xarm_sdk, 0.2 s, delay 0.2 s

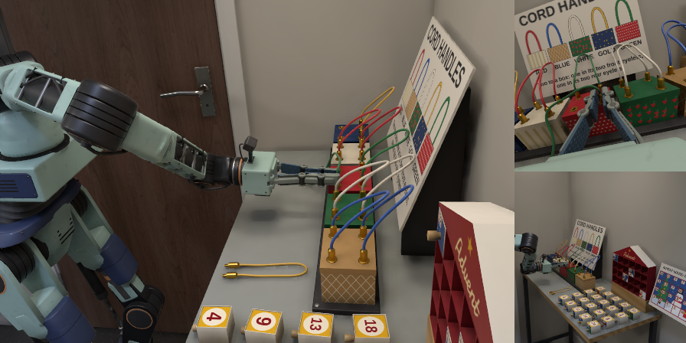R 663 67 109, 100 1 -7, 1 -100 -1, 10. Base. Camera 725 -816 584, -22 86 -45, 98 19 -11
arm.set_servo_cartesian([662.5, 66.6, 108.6, -172.4, -85.8, -7.3])
arm.set_gripper_position(63)
base.move(0.0, 0.0, 0.0)

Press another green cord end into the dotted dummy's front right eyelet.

arm.set_servo_cartesian([662.7, 65.6, 107.6, -172.3, -85.8, -7.3])
arm.set_gripper_position(126)
base.move(-0.1, 0.1, 0.0)
